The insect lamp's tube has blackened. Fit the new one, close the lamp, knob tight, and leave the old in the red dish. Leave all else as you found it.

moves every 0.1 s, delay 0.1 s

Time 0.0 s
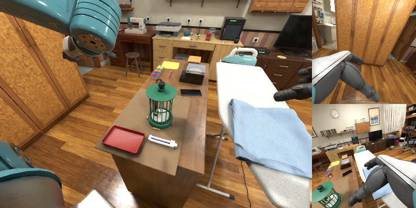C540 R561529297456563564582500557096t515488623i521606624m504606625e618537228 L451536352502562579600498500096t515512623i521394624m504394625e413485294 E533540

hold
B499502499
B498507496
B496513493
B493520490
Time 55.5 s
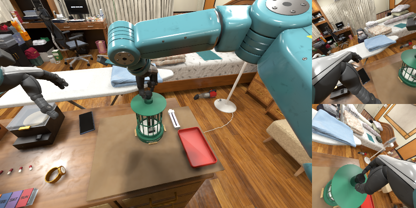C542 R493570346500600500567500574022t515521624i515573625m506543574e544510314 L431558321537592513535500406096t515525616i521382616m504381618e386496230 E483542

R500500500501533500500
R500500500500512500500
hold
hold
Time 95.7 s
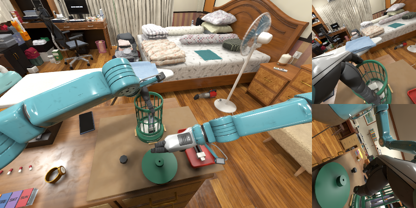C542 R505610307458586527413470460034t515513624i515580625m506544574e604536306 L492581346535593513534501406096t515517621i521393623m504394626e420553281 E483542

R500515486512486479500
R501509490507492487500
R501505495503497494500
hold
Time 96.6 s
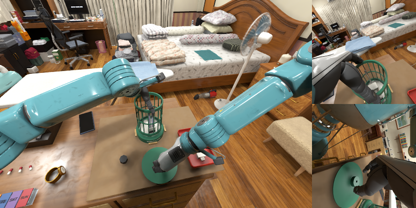C542 R506617301476591535418500443034t515513624i515580625m506544574e591527313 L492581346535593513534501406096t515517621i521393623m504394626e420553281 E483542

L499504499500499500500
L500505500
L500505500
L500505500
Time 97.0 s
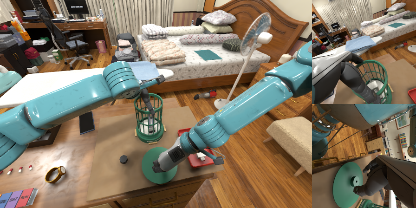C542 R506617301476591535418500443034t515513624i515580625m506544574e591527313 L491583346535593514535501406096t515517621i521393623m504394626e420554281 E483542

L500505500
L500504500
hold
hold
R499503501t500504500i500495500 Lt499492502i499510503m501505501
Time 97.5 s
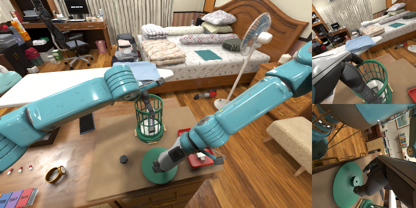C542 R506617301476591535418500443034t515513624i515580625m506544574e591527313 L491584346535593514535501406096t516517621i521392623m504394626e420555281 E483542

R498506502t500505500 Lt500499500i500502500m500501500
R497511505500499500500i500495500 Lt500501500i500499500m500499500
R496514506t500504500i500495500 L500501500t500502499i500499499m500499499
R496515506t500504500i500495500 L500496500t499502499i500498499m500498499
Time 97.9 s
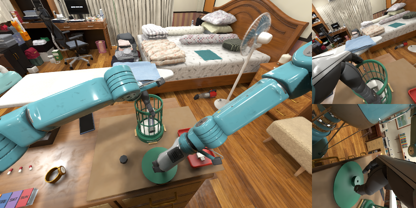C542 R505620303476591535418500443027t515518624i515576625m506544574e589530314 L491585346535593514535501406096t516519620i522390622m504393626e420555281 E483542

R496513505t500504500i500495500 L499488500t499502498i500498498m500497498
R498508503t500504500i500495500 L495477498t499505496i500493495m500490494
R499503501t500504500i500495500 L489471496t500509494i499490493m500487491
Rt500504500i500495500 L474472490t498506496
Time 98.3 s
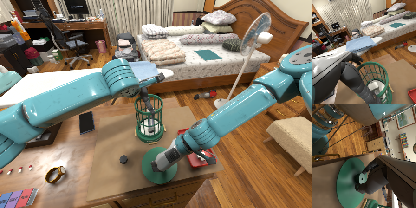C542 R504624304476591535418500442020t515522624i515570626m506544574e588534315 L490578346535593514535501406096t516523617i522387619m504387622e418550281 E483542

Rt500505500i500494500 L458478484500500499500t499503497e463496485
Rt500501500i500498500 L446483479t500500499
Rt500508498i501492498m500500499 L441486477
Rt501515496i502485495m500500497 L440486477i500499500
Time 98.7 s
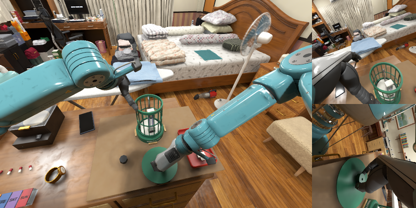C542 R504624304476591535418500443017t515523625i515568626m506544574e588533315 L472569338536592514535501406096t515527614i521380615m504378616e400549272 E483542

Rt501520494i503481493 L439487477499501500500
Rm500500497 L439487477
R500500500t502521494i503481494m500500497 L439487477
Rm500500497 L441487477
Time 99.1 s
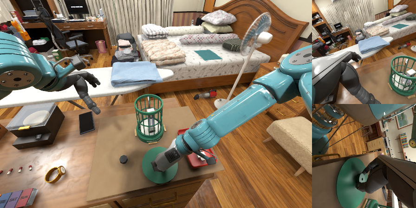C542 R504624304476591535418500443015t515525624i516566625m506544571e588534315 L446563329536592514534501406096t514527614i521379615m504378616e382547254 E483542

Rm500500497 L446488478500500499500
L458491483
Rm500500497 L472494490
L486497496
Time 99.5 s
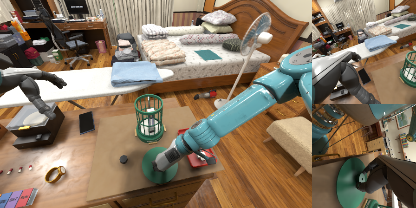C542 R504624304476591535418500443015t515525624i516566625m506544567e588534315 L426559321537592514534501406096t514527614i521379615m504378616e373546239 E483542

hold
Rm500500497
hold
R500499500
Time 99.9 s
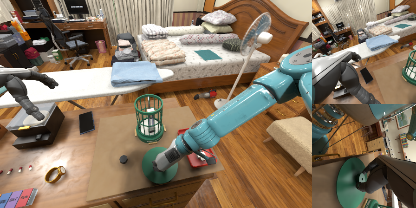C542 R504624304476591535418500443015t515525624i516566625m506544564e588534315 L424558320537592514534500406096t514527614i521379615m504378616e373546238 E483542

R500496500
R500490500
R500479500
R500469500
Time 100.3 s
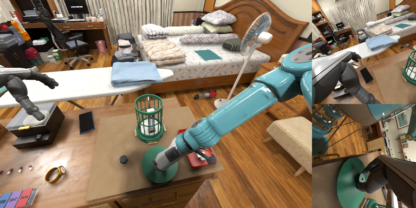C542 R504621304476591535418500443015t515525624i516566625m506544563e588529315 L424558320537592514534500406096t514527614i521379615m504378616e373546238 E483542

R500461500e500461489
R500458499e504462486
R500459500499500499500e507466484
R499460500e507470483
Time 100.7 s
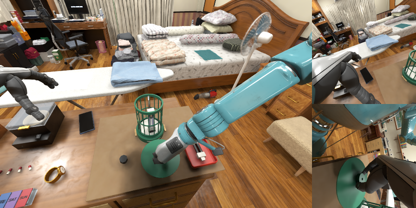C542 R504605304476591535418500443015t515525624i516566625m506544563e590514309 L424558320537592514534500406096t514527614i521379615m504378616e373546238 E483542

R499461500e511477482
R499456501500500500500e523493482
R500453500e530512486
R499453506e526520492
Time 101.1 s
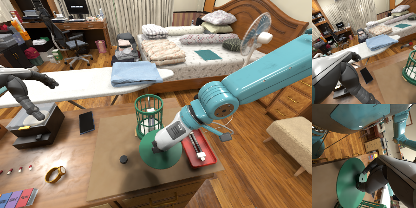C542 R504588305476591535418501443015t515525624i516566625m506544563e598510302 L424559320537592514534500406096t514527614i521379615m504378616e373546238 E483542

R496456516
R493462526t503520495i502481494m500501500
R490468534500501500500
R489477539500505501500
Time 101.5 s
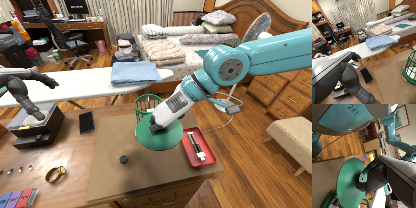C542 R502570313476591535418501443015t516525624i516566625m506544563e600513302 L424559320537592514534500406096t514527614i521379615m504378616e373546238 E483542

R488485540500510501500e484492507
R488494541500515500500e482486505
R487501540501520500500
R488505539501522500500
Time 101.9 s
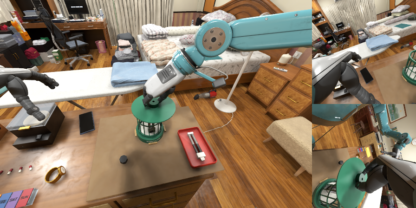C542 R497565330482591537410500457015t516525624i515566625m506545563e593508305 L424559320537592514534500406096t514527614i521379615m504378616e373546238 E483542

R489505537501521500500
R491504529501517500500e482493505
R493503520501512501500
R497502511
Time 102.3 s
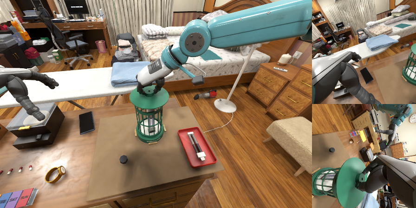C542 R493567343493591541402500482015t516525624i515566625m506545563e585505307 L424559320537592514534500406096t514527614i521379615m504378616e373546238 E483542

hold
hold
hold
R500500499500501499500
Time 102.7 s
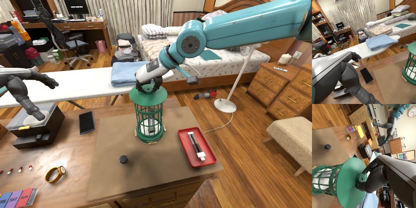C542 R493567345493591542401500485015t516525624i515566625m506545563e585505307 L424558320537592514534500406096t514527614i521379615m504378616e373546238 E483542

R499501499
R499502499501500498500e498502502
R499503499e500505503
R500504499e501506503
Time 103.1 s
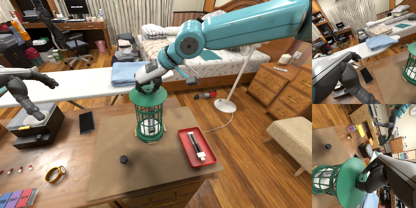C542 R492568345496590543401502486015t516525624i515566625m506545563e584506308 L424559320537592514534500406096t514527614i521379615m504378616e373546238 E483542

R500505499
R500506500
R500506500
R500506500
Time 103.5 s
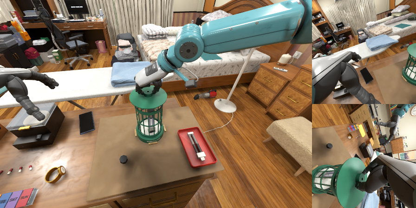C542 R492570345496590543401502486015t516525624i515566625m506545563e584507309 L424559320537592514534500406096t514527614i521379615m504378616e373546238 E483542

R500505500
R500505500
R500505500
R500505500e502505502
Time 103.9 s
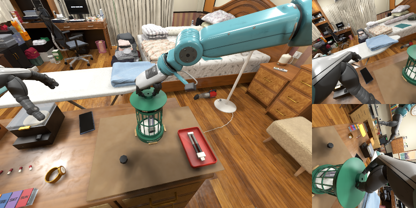C542 R492573345496590543401502486015t516525624i515566625m506545563e584508309 L424559320537592514534500406096t514527614i521379615m504378616e373546238 E483542

R500505500e503508503
R500506500t501520494e501507503
R500505500e500504502
R500505500
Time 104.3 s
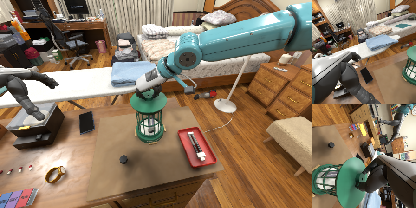C542 R492575345496590543401502486015t516525624i515566625m506545563e584510310 L424559320537592514534500406096t514527614i521379615m504378616e373546238 E483542

R500505500
R500506500
R500505500
R500505499
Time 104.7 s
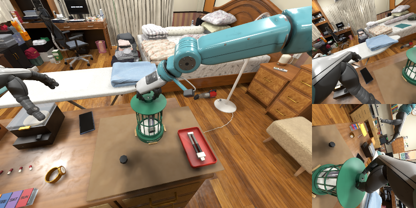C542 R492577345496590543401502486015t516525624i515566625m506545563e584511311 L424559320537592514534500406096t514527614i521379615m504378616e373546238 E483542

R500505499
R500504500
hold
L500500500
hold
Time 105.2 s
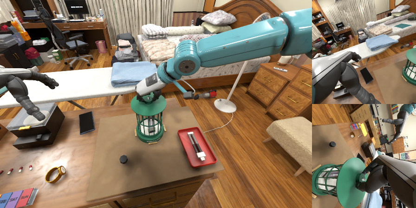C542 R492579345495590543401502486015t516525624i515566625m506545563e584512311 L424559320537592514534500406096t514527614i521379615m504378616e373546238 E483542

hold
R500500500
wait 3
R500501500t500514496i502486496
R501502500t500504499i500496499
R501502500500499500500t500499500i500501500
Ri500501500
R501500501t500498500i500502500
R500498501t500498500i500502500
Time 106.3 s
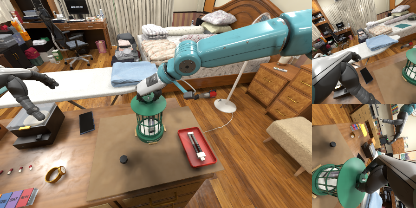C542 R492579345495590543401502485018t515524624i515568625m506545563e584512311 L424559320537592514534500406096t514527614i521379615m504378616e373546238 E483542

R500492500t500494500i500506500m500499502
R500485500t500489500i500512500m500499506
R500479500500501500500t500487500i500514500m500498507
R500478500t500491500m500499507
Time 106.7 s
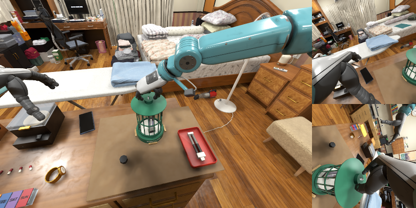C542 R493575345495590543401502485029t515516624i515577625m506544567e585511310 L424559320537592514534500406096t514527614i521379615m504378616e373546238 E483542

R500482500m500500506
R500489500
R499494500
hold
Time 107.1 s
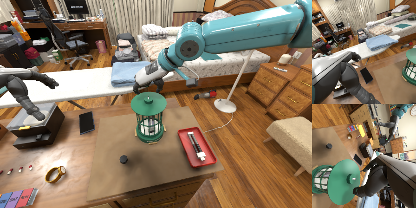C542 R493568345495590543401502486039t515510624i515584625m506543573e585510309 L424559320537592514534500406096t514527614i521379615m504378616e373546238 E483542

R500500500
hold
Ri501500500
Rt500497501i501503501m500500505
Rt500491501i504511501m499504523
Rt500484500i506516500m498527544
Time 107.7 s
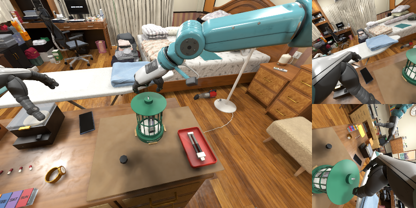C542 R493568345495590543401502486045t515506625i516588626m506543581e585510309 L424559320537592514534500406096t514527614i521379615m504378616e373546238 E483542

Rt500482498i506515499m500552545
Ri506512498m500557528
Rm502538508
Rm501519500
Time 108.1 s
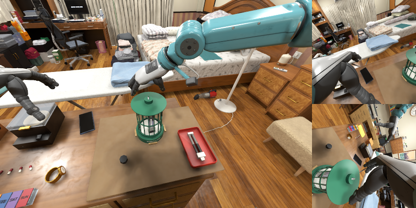C542 R493568345495590543401502486096t515489623i523605625m505599626e585510309 L424559320537592514534500406096t514527614i521379615m504378616e373546238 E483542

hold
R499500499499501500500t500502501i500497501m501496500
R495500493497504500500t500507501i500491501m500488500e494493499
R490499486493507501500t500511501i500488501m500488500e489488498
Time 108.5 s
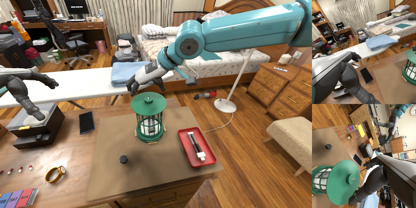C542 R492568344496591541401501488096t515490624i524602626m506600625e584508309 L424559320537592514534500406096t514527614i521379615m504378616e373546238 E483542

R481499474487512502500t500513501i500490500m500488500e481483498
R473499464482517502500i500491499m500488500
R469500458480520502500i500490500m500488500
R469502458480520503500t500503498i500489500m500490500
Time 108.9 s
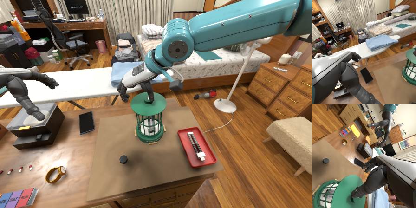C542 R482568329501598519401499510068t515504625i524588625m506584625e574501308 L424559320537592514534500406096t514527614i521379615m504378616e373546238 E483542

R474511463483517503500t500507499i500495500m500495500e469486496
R479522470487512502500t500510500i500496500m500497500e469490497
R485537478493507501500t500499500i500499500e472503505
R489548484497503501500t500504500i500495500m500496499e476519514
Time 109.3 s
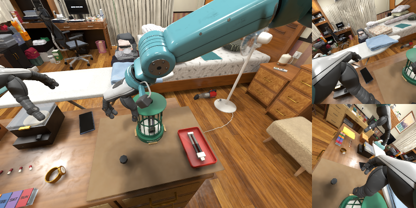C542 R473577316500600501404500529055t515511625i524581626m506579625e561497308 L424559320537592514534500406096t514527614i521379615m504378616e373546238 E483542

R491554486t500501500i500498500m500499500
R491553487t500504500i500498500
R492551488t500501500
R493549490t500508499i500496499m500497499
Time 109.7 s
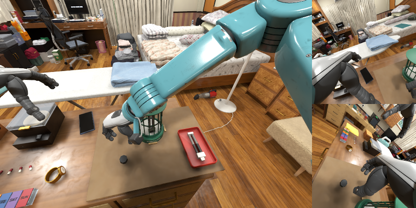C542 R469599310500600500404500529051t515512625i524579626m506578625e553512316 L424559320537592514534500406096t514527614i521379615m504378616e373546238 E483542

R495543494t500502500i500499500m500501500
R498535497t500505500i500498500m500499500
R499524499t500499500i500502500m500502500
R500515500m500501500e498510502
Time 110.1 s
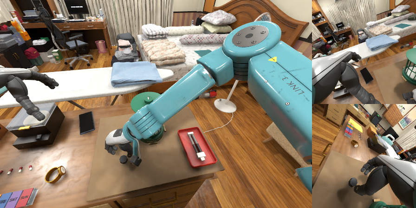C542 R468614308500600500404500529046t515516624i524577625m506577625e550528320 L424559320537592514534500406096t514527614i521379615m504378616e373546238 E483542

R500507500t500499500e497502500
Re499501500
R500500500
hold
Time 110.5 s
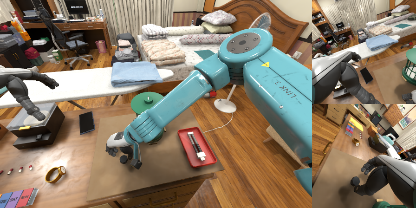C542 R468616308500600500404500529048t515515624i524578625m506578625e550529321 L424559320537592514534500406096t514527614i521379615m504378616e373546238 E483542

R500500500t500503500i500498500m500498500
R500503500t500505500i500495500m500495500
R500507500t500505500
R500512500t500505500i500496500m500495500
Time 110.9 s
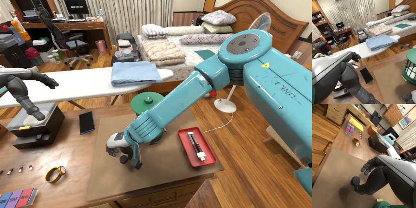C542 R468618308500600500404500529040t515519624i524574625m506574625e550530321 L424559320537592514534500406096t514527614i521379615m504378616e373546238 E483542

R500516500t500504500i500496500m500495500
R499517500t500504500i500496500
R500514500t500504500i500496500m500496500
R500509500t500504500i500496500m500496500
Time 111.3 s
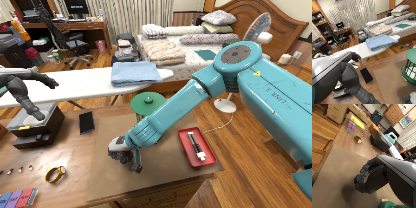C542 R468624308500600500404500529031t515523625i524570625m506569625e549536321 L424559320537592514534500406096t514527614i521379615m504378616e373546238 E483542

R500504500t500505500i500496500m500496500
Rt500505500i500496500m500495500
Rt500500499i500496500m500501500
Rt500506498i500499499m500498499
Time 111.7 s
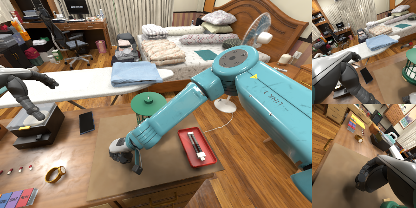C542 R467625308500600500404500529026t515525625i524567625m506566626e549537321 L424559320537592514534500406096t514527614i521379615m504378616e373546238 E483542

Rt501512497i499496499m500496498
Rt501515497i499496499m500494498
Rt501511498m500495498
hold
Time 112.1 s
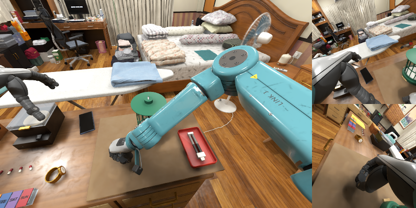C542 R468625308500600500404500529024t515528624i524567625m506567625e549537321 L424559320537592514534500406096t514527614i521379615m504378616e373546238 E483542

R500496501m500494498
R500490501500499499500
R500478500500497500500t501511497i499494498
R500466499500495500500e501464495
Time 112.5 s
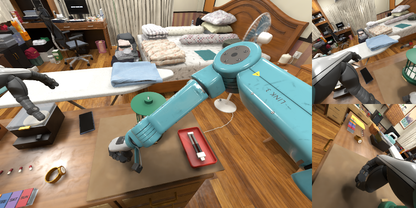C542 R468620308500600500404500528024t515527624i524567625m506566625e549533321 L424559320537592514534500406096t514527614i521379615m504378616e373546238 E483542

R500456500500493500500e499449490
R500450500500491500500t501512497e497439482
R500450500500490500500t501513497m500494498e497440477
R500454500499490499500e501450477
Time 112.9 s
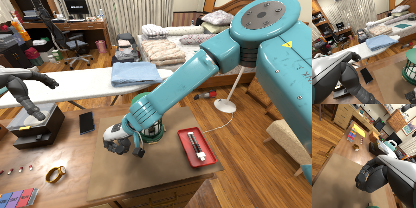C542 R468601308500600500401500516024t515527624i524567625m506566625e549510315 L424559320537592514534500406096t514527614i521379615m504378616e373546238 E483542

R500453502500491500500t501514496i499493498m500493497e513469485
R500451502500491500500e526491497
R506451507499491500500e534507505
R511454514499493500500e534511506
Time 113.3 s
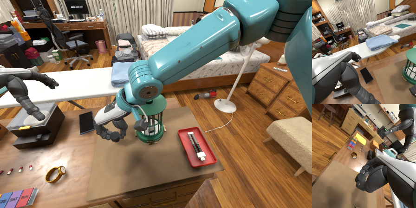C542 R468580310500600500400500503024t515528624i524567625m506566625e558503312 L424559320537592514534500406096t514527614i521379615m504378616e373546238 E483542

R517461523499494500500e531513505
R520469529500494499500
R522479534500491499500
R524490536500486500500
